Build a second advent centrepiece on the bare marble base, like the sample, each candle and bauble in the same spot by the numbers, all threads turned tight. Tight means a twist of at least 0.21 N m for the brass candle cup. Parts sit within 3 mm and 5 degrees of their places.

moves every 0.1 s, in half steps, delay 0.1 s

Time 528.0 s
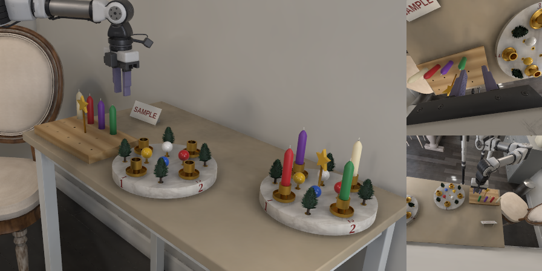C521 R442603581501600500570499429034e351547587

R476536517
R495530503
R499512502502500501500
hold
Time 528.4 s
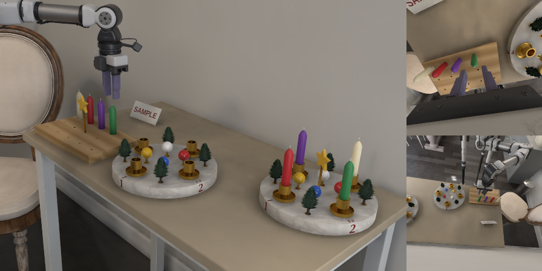C521 R435608586500600500570499429034e344550586

hold
hold
hold
R501500498
hold
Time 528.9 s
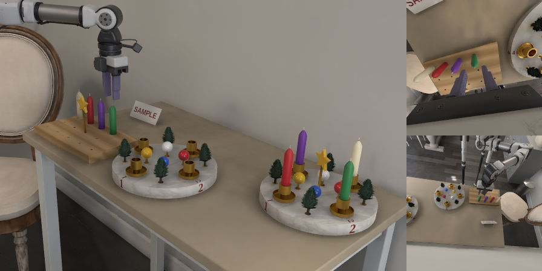C521 R435608586500600500570500429034e345550586

hold
hold
R500520500
R499542502e498528506
R499556502
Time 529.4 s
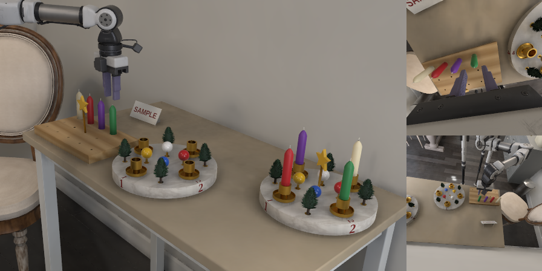C521 R435609586500600500570500429034e345550587

R500556500
R500550500
R500544500
R500526500
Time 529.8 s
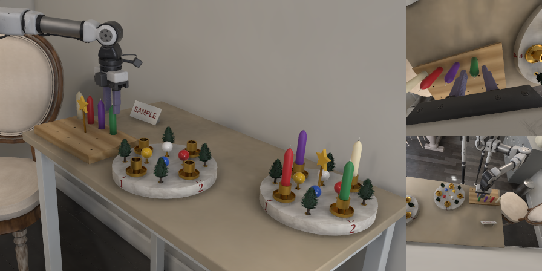C521 R435619586500600500570500429034e345556588

hold
R500500500
R500500500500500500466
hold
hold
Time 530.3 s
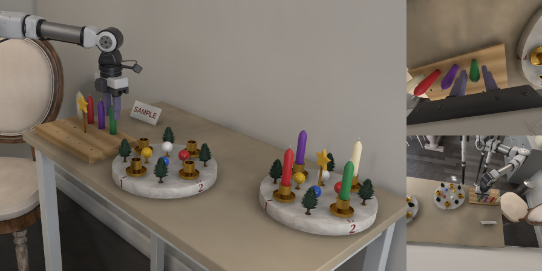C521 R435624586500600500570500429034e345558588

hold
hold
hold
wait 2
R500480500
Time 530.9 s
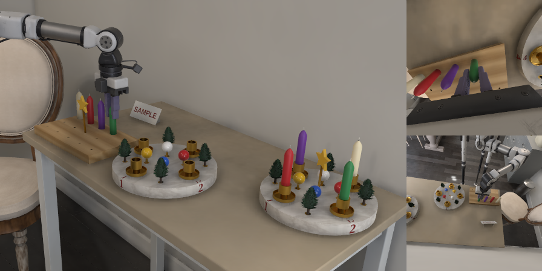C521 R435624586500600500570500429020e345558588

R500460500
R505442494500502500500
R514436483
R537444461500504500500
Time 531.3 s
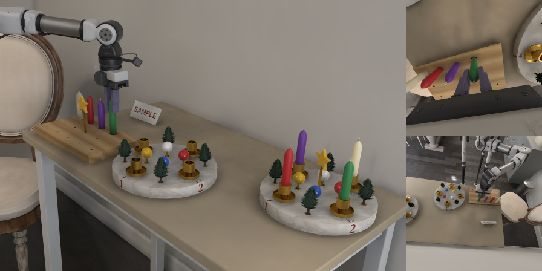C521 R435617586500600500570500428020e345554588

R558462436500504500500
R570476421500506500500
R573482418500506500500
R574486416500506500500
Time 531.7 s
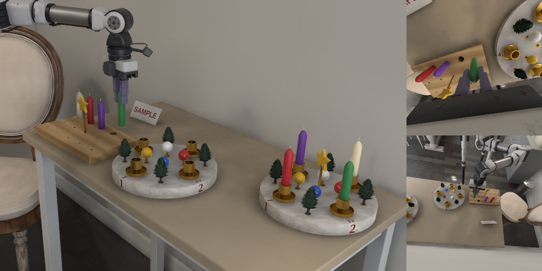C521 R446608574500600500568500426020e356549588

R574488416498506499500
R574486416498506499500
R575484419498506499500e595496482
R575486419500506500500e596500478
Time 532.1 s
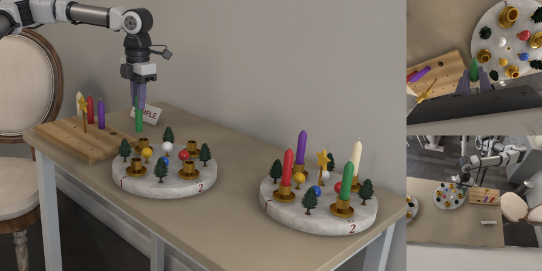C521 R461605557500600500565500424020e375546586

R573488418500506500500e594496471
R573486418500506500500
R573484418501506498500
R573486418498506499500
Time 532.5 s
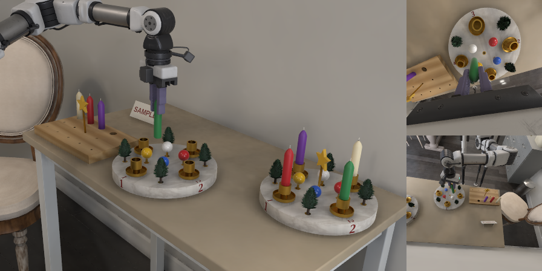C521 R476602541499600500561501421020e395545580

R573488418498506499500
R572494422
R564502428501504498500
R542522452
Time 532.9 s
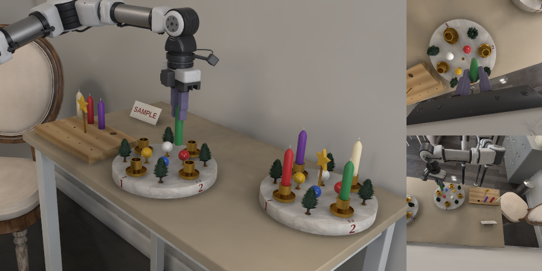C521 R491600524499600500558500419020e413544569

R519536480
R505530497498502499500
hold
hold
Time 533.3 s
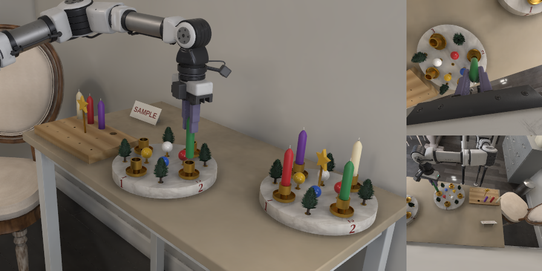C521 R497605517500600500557500418020e420547565

hold
R499510502
R497520503
R499522502
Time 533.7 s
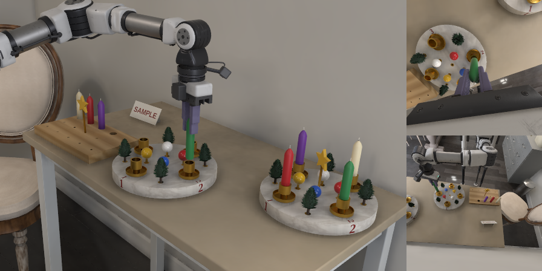C521 R497606517500600500556500417020e420547565

R502518501
hold
R500504500
hold
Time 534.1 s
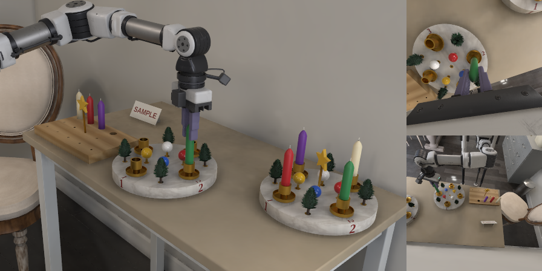C521 R497610518500600500556500417020e420549565

hold
R500508500
R500514500
R500518500
R500516500500500500514
